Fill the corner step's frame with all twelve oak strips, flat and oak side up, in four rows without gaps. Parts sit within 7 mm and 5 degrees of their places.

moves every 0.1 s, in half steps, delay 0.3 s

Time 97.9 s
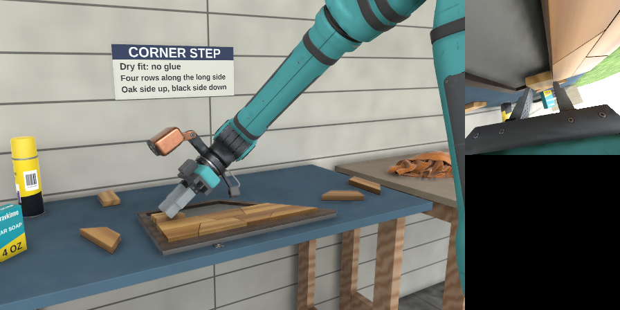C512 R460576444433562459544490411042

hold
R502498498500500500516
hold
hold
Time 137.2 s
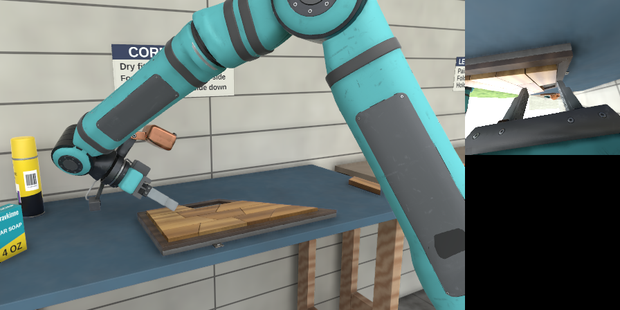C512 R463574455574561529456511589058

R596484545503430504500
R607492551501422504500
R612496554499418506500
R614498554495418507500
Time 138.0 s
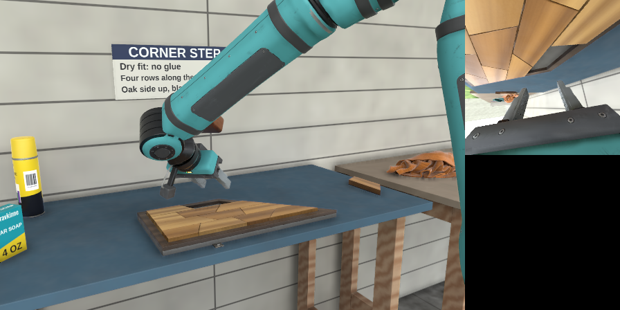C512 R491567469536564568409509540058

R596498543474460505500
R594498543476466503500
R596496545480470500500
R600496546484474499500
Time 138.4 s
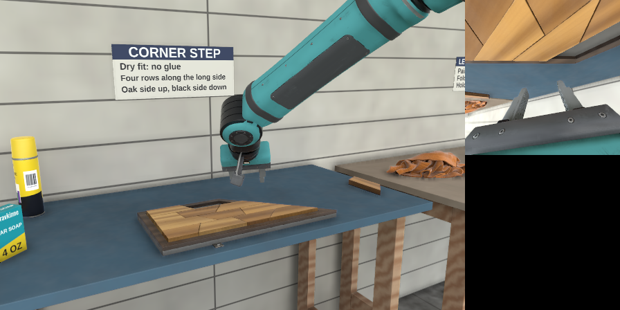C512 R510568478506574567400507501058

R607498547488474500500
R613498550494478501500
R618496551502482502500
R620496551509488504500
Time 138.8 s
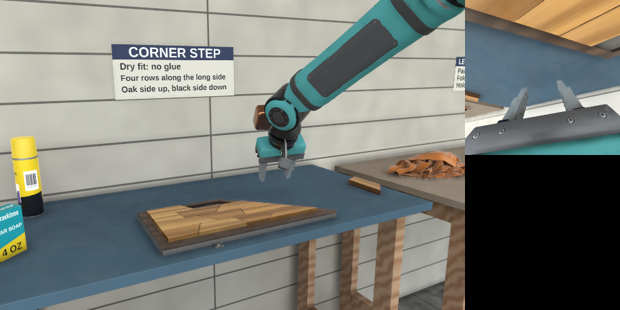C512 R525568486494582557402506482058

R620496551513494506500
R620496551516498507500
R615498549518498507500
R609498547520498506500
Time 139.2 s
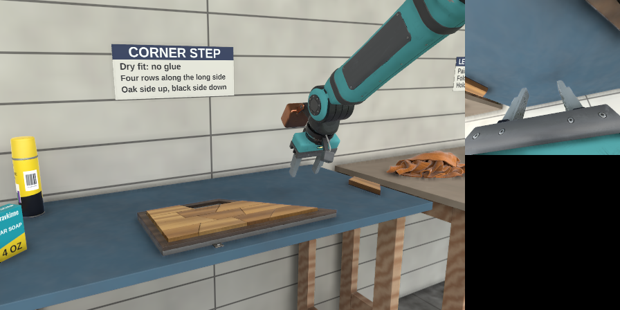C512 R549568497484583553405503468058

R600500542520498506500
R593502539518496507500
R586508536518492507500
R580514536516490507500
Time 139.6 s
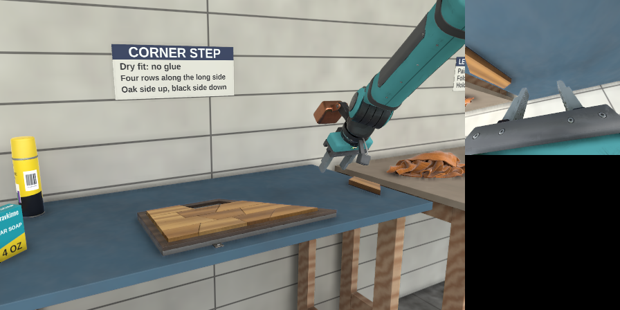C512 R568567505480577560406501466058

R571522531514488508500
R558528526511488506500
R540530517
R522528508
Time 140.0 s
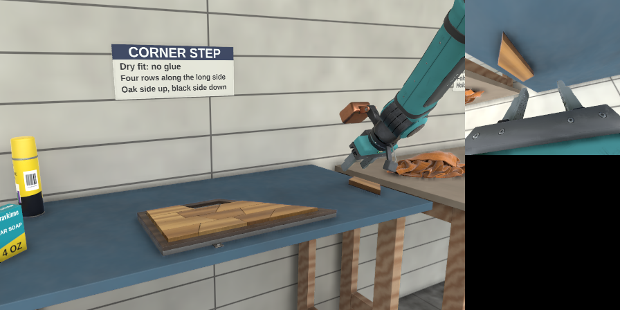C512 R587569513473568568407500462058

R506520501
R502512498
R500504498
hold
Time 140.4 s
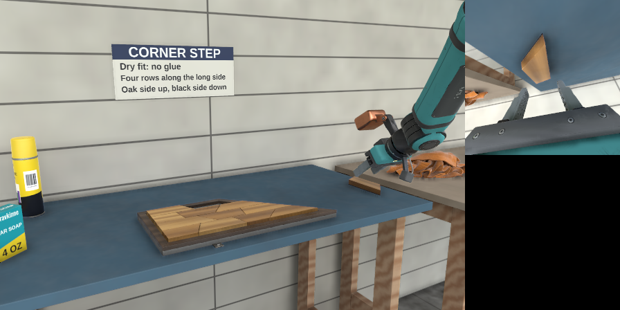C512 R596574518467563570409500458058

hold
hold
hold
hold
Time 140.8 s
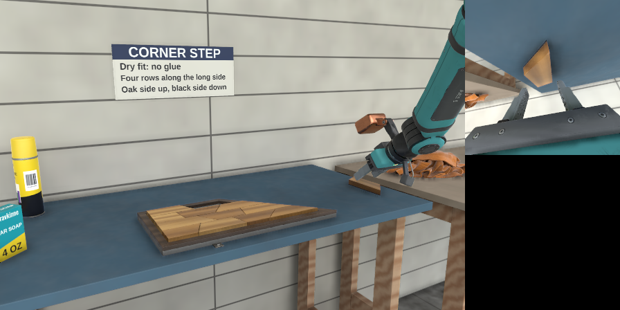C512 R596576518467563570409500458058

R498498498
R495498497
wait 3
R500500500
R500504500502498500500
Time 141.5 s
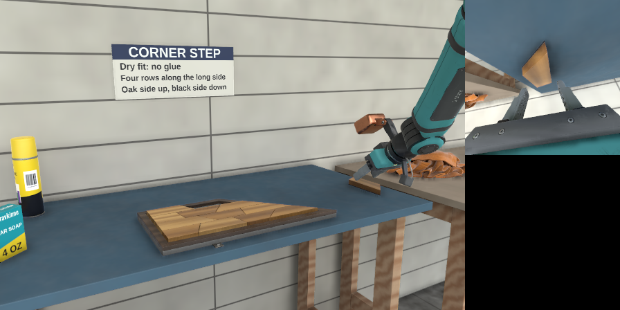C512 R596576517467564570409500458058

R500510500
R500514498
R500512498
R500508500
R500504500
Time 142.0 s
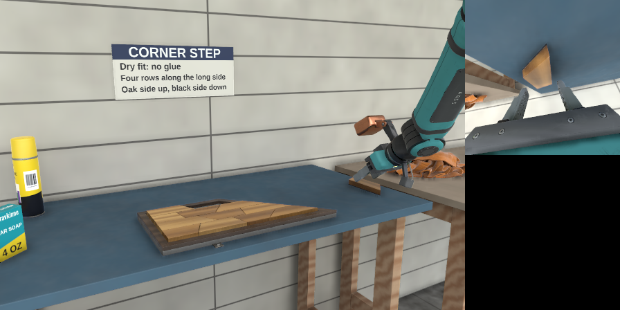C512 R596578518467563570410500457058

hold
hold
hold
R500496498500500500472
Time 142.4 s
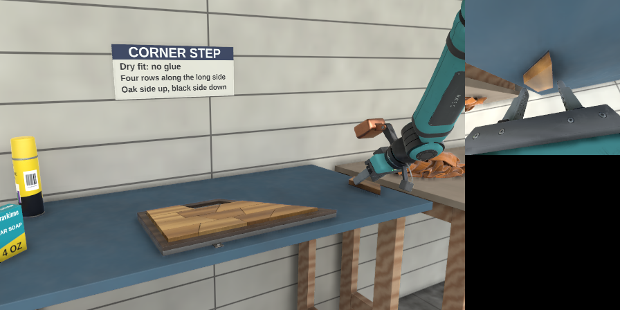C512 R596580518467563570410500457058

hold
hold
hold
R498494498
R498484498
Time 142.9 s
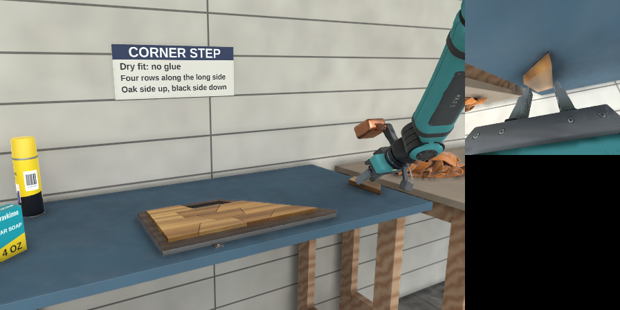C512 R596580518467563570410500457042

R500470498
R500456498
R491450494500496500500
R477448488500492502500
R453454478500482502500
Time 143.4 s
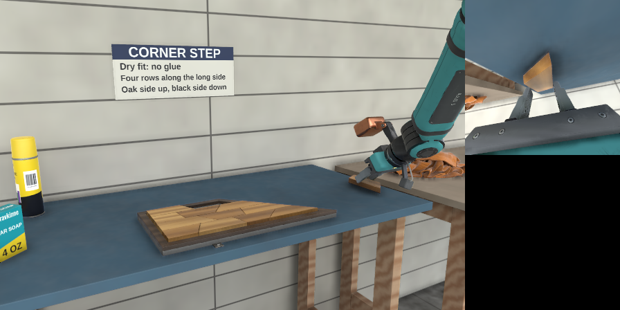C512 R595578518467563570410500457042

R425466468500470502500
R396480455498458502500
R376490446497450505500
R362496439497444505500
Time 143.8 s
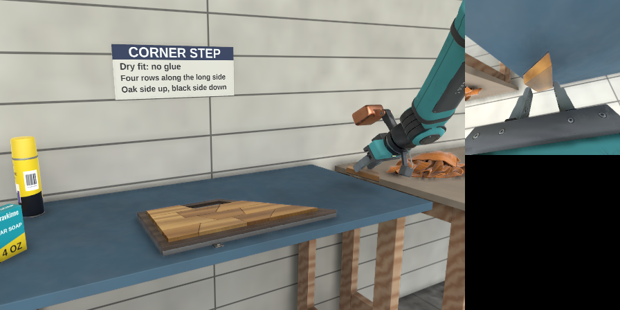C512 R592569516463563568412500452042

R355498436497442505500
R353498434497440505500
R355496436494440503500
R355498434494440503500
